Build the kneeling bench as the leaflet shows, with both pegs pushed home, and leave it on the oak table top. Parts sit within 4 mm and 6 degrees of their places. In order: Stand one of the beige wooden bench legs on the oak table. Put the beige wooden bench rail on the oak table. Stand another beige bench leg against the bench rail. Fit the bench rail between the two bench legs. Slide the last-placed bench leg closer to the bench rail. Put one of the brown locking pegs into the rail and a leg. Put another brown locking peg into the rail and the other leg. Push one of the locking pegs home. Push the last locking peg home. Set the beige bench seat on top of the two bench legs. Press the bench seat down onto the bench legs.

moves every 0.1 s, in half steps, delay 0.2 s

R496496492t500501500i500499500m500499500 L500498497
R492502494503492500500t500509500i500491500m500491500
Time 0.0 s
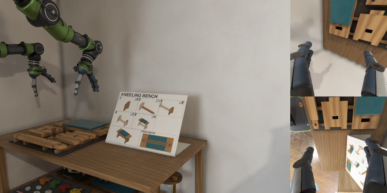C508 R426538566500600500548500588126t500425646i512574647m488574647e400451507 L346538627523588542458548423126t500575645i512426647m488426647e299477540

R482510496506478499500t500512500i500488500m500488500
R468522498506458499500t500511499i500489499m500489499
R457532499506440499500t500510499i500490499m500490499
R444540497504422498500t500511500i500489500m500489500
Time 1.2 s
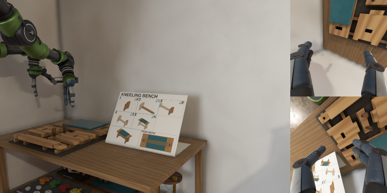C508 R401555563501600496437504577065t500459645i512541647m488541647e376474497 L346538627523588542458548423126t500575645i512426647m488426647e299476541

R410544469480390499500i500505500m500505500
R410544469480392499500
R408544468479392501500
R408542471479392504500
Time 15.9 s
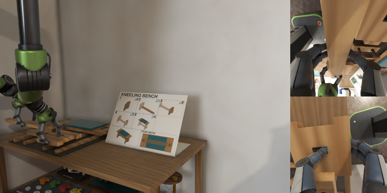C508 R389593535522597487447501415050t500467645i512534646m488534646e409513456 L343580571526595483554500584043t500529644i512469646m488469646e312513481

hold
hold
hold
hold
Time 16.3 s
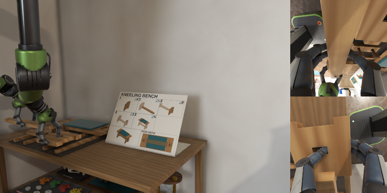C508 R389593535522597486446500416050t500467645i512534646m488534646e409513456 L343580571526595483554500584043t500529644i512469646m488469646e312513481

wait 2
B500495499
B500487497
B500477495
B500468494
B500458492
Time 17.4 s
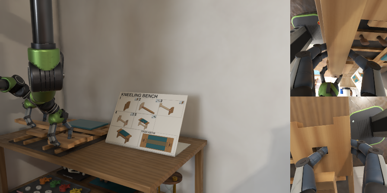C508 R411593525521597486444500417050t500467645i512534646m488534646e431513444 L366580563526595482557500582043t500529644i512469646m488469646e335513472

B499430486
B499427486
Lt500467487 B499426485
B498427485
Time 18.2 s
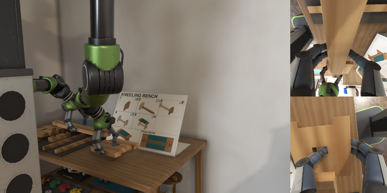C508 R469593496520597484437500422050t500467645i512534646m488534646e483513414 L428580537524595481563500577043t500529644i512469646m488469646e390513449

B499449490
B500457491
B500465493
B500475495
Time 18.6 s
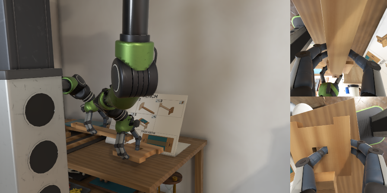C508 R492593483519597484435500424050t500467645i512534646m488534646e502513401 L452580526523595480566500575043t500529644i512469646m488469646e410513440

B500485497
B500494498
hold
hold
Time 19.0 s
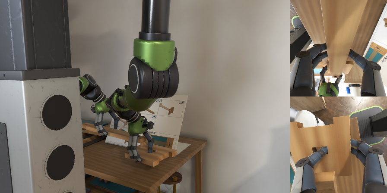C508 R501593477519597483434500425050t500467645i512534646m488534646e508513397 L462580521523595480567500574043t500529644i512469646m488469646e417513436

hold
hold
hold
R516500480506504502500 L495514503
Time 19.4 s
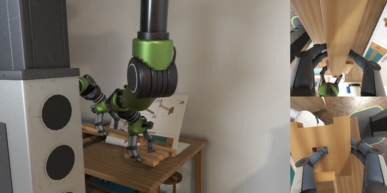C508 R500593478519597483434500425050t500467645i512534646m488534646e508513397 L461580521523595479567500574043t500529644i512469646m488469646e417513436

R531504464513508506500 L484534510
R551506446526512513500 L478552515
R564506438538512520500 L478558515502502501500
R567502438549512526500 L485550509
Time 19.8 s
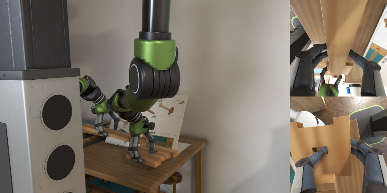C508 R503594475517598486432501427050t500467645i512534646m488534646e511513390 L460583522523595479567500574043t500529644i512469646m488469646e417513438

R561496446558508530500 L493540502
R544488461562504534500 L498522499
R527482475563500537500
R506480489560496540500
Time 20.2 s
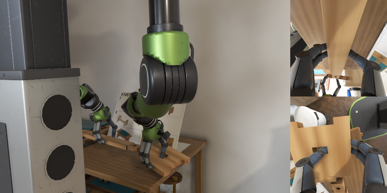C508 R513594467502599511427509433050t500467645i512534646m488534646e516511366 L458592524523595479568500574043t500529644i512469646m488469646e418514441

R492478501557492540500
R481480505553492539500 Lt500468488i500530489m500530490
R477480510547492537500
R471482510540492534500
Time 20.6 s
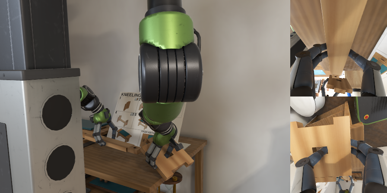C508 R514592466480589541426513435050t500467645i512534646m488534646e512507353 L458593524523595480568500574043t500529644i512469646m488469646e418514441

R473484512536492531500
R474484513533492529500
R474488510529492528500
R471490510528490530500
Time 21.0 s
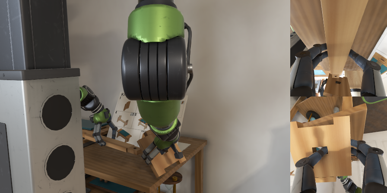C508 R509589468462572557426513434050t500467645i512534646m488534646e507507351 L458593524522595480568500574043t500530644i512469646m488469646e418514441

R466492511528488532500
R462494513530486536500
R456500514529486541500
R459506513526486541500
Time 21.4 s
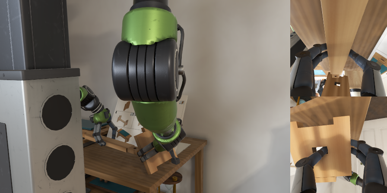C508 R504587471447555565428510432050t500467645i512534646m488534646e505508355 L458593524522595480568500574043t500530644i512469646m488469646e418514441

R466510511521488537500
R475514509515492530500
R481514505509494520500
R488512503504496514500
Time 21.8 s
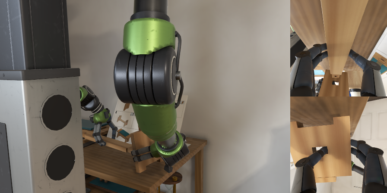C508 R498588473433533566431504428050t500467645i512534646m488534646e506511364 L458593524522595480568500574043t500530644i512469646m488469646e418514441

hold
hold
hold
hold
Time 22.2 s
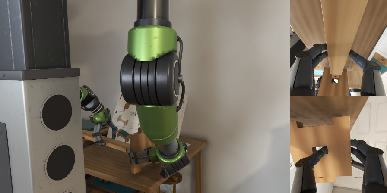C508 R496590474429525565432500426050t500467645i512534646m488534646e507512368 L458593524522595480568500574043t500530644i512469646m488469646e418513441

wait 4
Rt500533488i500469490m500469490
hold
R498500499
hold
L498498499
hold
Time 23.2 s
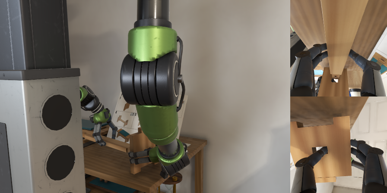C508 R495590474429526565432500426050t500467645i512534646m488534646e508512369 L458593524522595480568500574043t500530644i512469646m488469646e418514441

hold
R497502500503500500500
R494506501
R494510501
R497512498 L500498497
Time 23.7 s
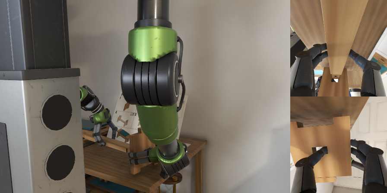C508 R495590474429525565432500426050t500467645i512534646m488534646e508512369 L458593524522595480568500574043t500530644i512469646m488469646e418514441

R498512499 L503498492499502502500
R501512498 L507498488
R500508500 L511496486
R500508497502500501500t500526493i500476494m500476494 L511496486499502502500
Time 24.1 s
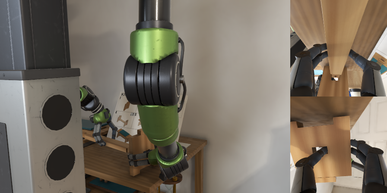C508 R495593474429525565432500426050t500467645i512534646m488534646e509512372 L458593524522595479568500573043t500530644i512469646m488469646e418514441

Rt500509499i500492499m500492499
R500502497t500499500i500501500m500501500 L504498495
Rt500498500i500502500m500502500 L501498498
Rt500497500i500503500m500503500
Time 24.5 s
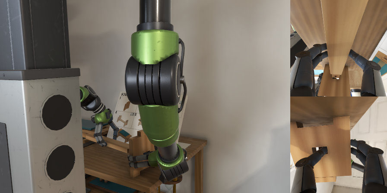C508 R495593474428524566432500426051t500466645i512534646m488534646e509513373 L460593522521595478569501573043t500530644i512469646m488469646e418513441

Rt500497500i500504500m500504500
Rt500493500i500505500m500505500
Rt500492500i500503500m500503500
Rt500492500
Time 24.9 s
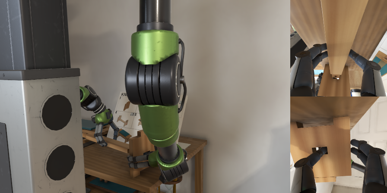C508 R495594474428524566432500426059t500463645i512539646m488539647e509513373 L460593522521595478569502573043t500530644i512469646m488469646e418513441

hold
hold
R502498497t500497501
R506498492t500498501
R510496487
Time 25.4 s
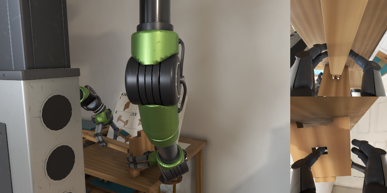C508 R495594474428524566432501426067t500456645i512540646m488540647e509513373 L460593522521595478569502573043t500530644i512469646m488469646e418513441

R514494483498500499500t500501500
R516492480494500495500
R519490482490498490500t500502500
R525496494487498487500t500502500
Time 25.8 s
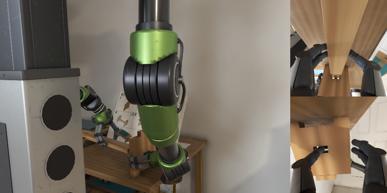C508 R497593473429525566432500426068t500455646i512540646m488540647e507512371 L460593522521595478569502573043t500530644i512469646m488469646e418513441

R531502506490496487500t500502500
R535506520490494487500
R537510527491492488500
R533510529490492490500t500501500
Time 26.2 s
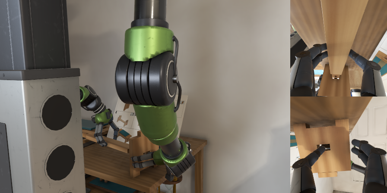C508 R501593472429533563434500425066t500457646i512540646m488540647e505512370 L460593522521595478569501573043t500530644i512469646m488469646e418513441

R527508527492494491500
R518506522493494492500
R512504517495496493500
R507502511
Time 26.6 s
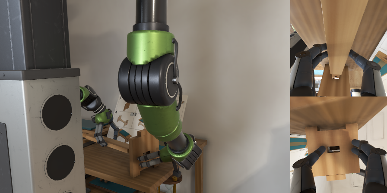C508 R506595477429540558437500423066t500458646i512540646m488540647e507513375 L460593522521595478569502573043t500530644i512469646m488469646e418513441

hold
hold
hold
hold
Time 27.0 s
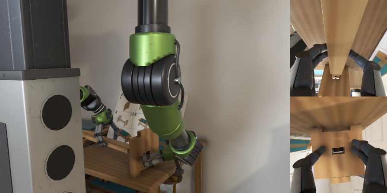C508 R507595478429542556438500422065t500458646i512540646m488540647e508513376 L460593522521595478569502573043t500530644i512469646m488469646e418513441

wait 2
R498498499 L501496498
R497496500 L505496497498500499500
L508496496
L508496493
L509496492
L509498489
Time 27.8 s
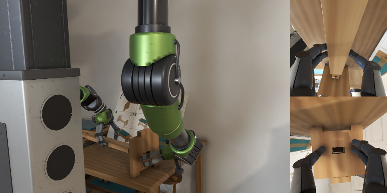C508 R507595479429542556438500422065t500458646i512540646m488540647e508513376 L461592521521595477569502573043t500530644i512469646m488469646e418513441

L511498486
L512498484
L518498481
L523498477
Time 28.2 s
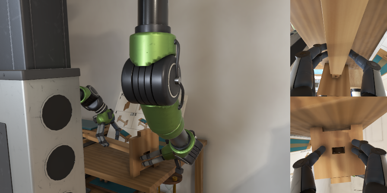C508 R507595479429542556438500422065t500458646i512540646m488540647e508513376 L463592520521595478569502573043t500530644i512469646m488469646e417513440

L527498473
L529498470
L529496470
L527496473
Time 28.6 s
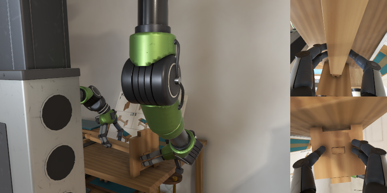C508 R507595479429542556438500422065t500458646i512540646m488540647e508513376 L467593516521595477569502573043t500530644i512469646m488469646e416513438

L521496476
L516498480
L512498484
L509500489
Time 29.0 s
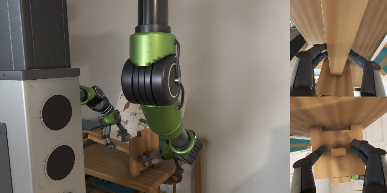C508 R507595479429542556438500422065t500458646i512540646m488540647e508513376 L471592512521595477569502573043t500530644i512469646m488469646e415513436

L504504495495500496500
L498512499493500492500t500468489i500530489m500530489
L495520503489500489500
L491524505487500487500
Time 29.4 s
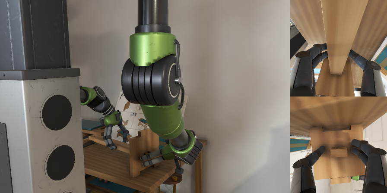C508 R507595479429542556438500422065t500458646i512540646m488540647e508513376 L472593511523594476569502573043t500530644i512469646m488470646e415513436

L492524507486500486500
L492522507487500487500
L493518505490500490500
L495514503493500492500t500475493i500523493m500523493
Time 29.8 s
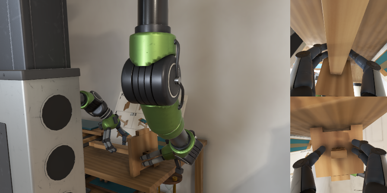C508 R507595479429543556438500422065t500458646i512540646m488540647e508513376 L471597512530590469569502573043t500530645i512470646m488470646e417513441

Lt500491498i500508498m500508498
L498504499497500498500t500501500i500499500m500499500
Lt500502500i500498500m500498500
Lt500503500i500497500m500497500
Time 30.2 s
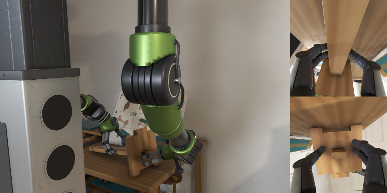C508 R507595479429543556438500422065t500458646i512540646m488540647e508513376 L471599513533588467569501572046t500532645i512469646m488469646e418514443

Lt500503500i500496500m500496500
R500500500 Lt500509500i500492500m500492500
hold
hold
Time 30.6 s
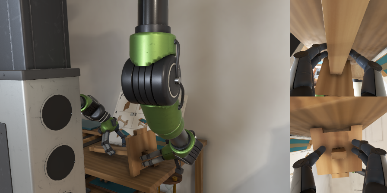C508 R507595479429542556438500422065t500458646i512540646m488540647e508513376 L471599513533588466569502572055t500536645i512464646m488464646e418514444

hold
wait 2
R511480489501502498500 L498478499
R523464475501504496500 L494456501502500501500
R523454452501508486500 L477434513507498508500
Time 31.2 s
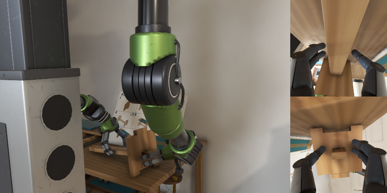C508 R507595479429542556438500422065t500458646i512540646m488540647e508513376 L471599513533588466569502572065t500542645i512460646m488460646e418514443

R515454433501514473500 L456424526513496516500
R502462423498516458500 L428428550522492527500
R497470423493518448500 L405436568530490536500
R499476443488516447500 L388450580535488543500
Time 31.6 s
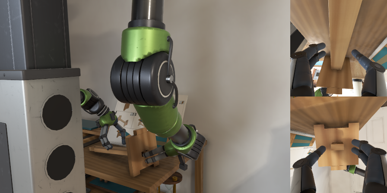C508 R511589472436548560434506425065t500458646i512540646m488540647e500510363 L467590516529591470568502573066t500542645i512459646m488460646e417513439

R506478467486514453500 L382460588538488545500
R517476491485512460500 L381470589538486545500
R528472507487514464500 L384476589536486544500
R534470514485514468500 L390480584535488543500
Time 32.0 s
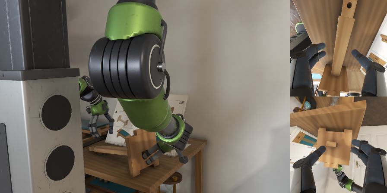C508 R511585463458567561432521430065t500458646i512540646m488540647e501504347 L449582528509599489562503578066t500542645i512459646m488460646e417513437

R539468521482516471500 L398484577532490540500
R547464524474518472500 L412486566528490535500
R555460528465522473500 L425488556525492530500
R560450530451522472500 L442492541520494523500
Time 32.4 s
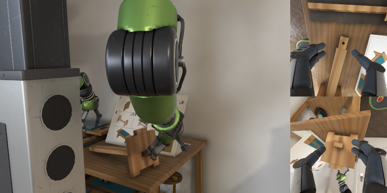C508 R517581466476578558431528434065t500458646i512540646m488540647e506504346 L431579542487599507556502583066t500542645i512459646m488460646e418513438

R560442530438518472500 L459494529514496518500
R553434524429510474500 L476496517
R542428515425500476500 L488498509
R533426506429494480500
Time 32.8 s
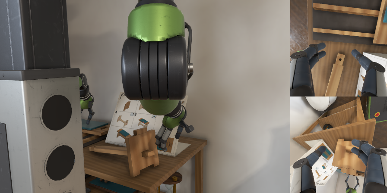C508 R528574470496593537427523435065t500458646i512540646m488540647e510509356 L421577549474595516553500585066t500542645i512459646m488460646e418513440

R531428499436490480500 L497500500502500501500
R528440494451492482500 L498498499
R525452491464494484500
R517470491
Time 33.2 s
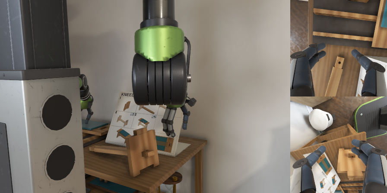C508 R533564471506600504430507428065t500458646i512540646m488540647e511512370 L420577550472595517553500585066t500542645i512459646m488460646e418513440

R509484495489498494500
hold
hold
hold
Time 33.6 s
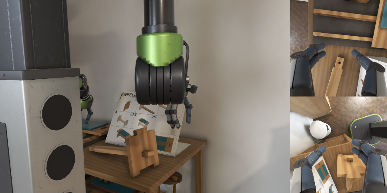C508 R536558470513599489433500426065t500458646i512540646m488540647e512513377 L420577550472594517553500585066t500542645i512459646m488460646e418513440

hold
R500498497
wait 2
B500502500
B500508500
B500517500
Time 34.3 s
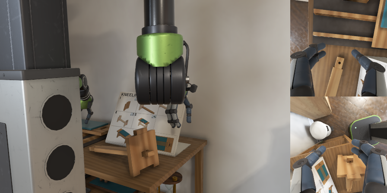C508 R536558470513598489433500426065t500458646i512540646m488540647e512513378 L420577550472594517553500585066t500542645i512459646m488460646e418513440

B500528499
B499537499
B499546499
B499553499
